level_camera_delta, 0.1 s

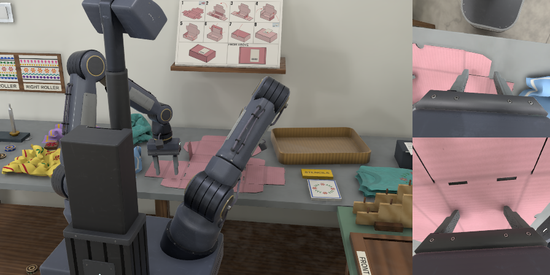R 71 783 1549, -37 93 5, -14 0 -99, 100. L -146 756 1474, 7 100 -1, -99 7 12, 56. Base. Camera 801, 0 39 92, 100 1 0

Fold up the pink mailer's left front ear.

R500513498500500500501 L495500496500494501500 B500500500
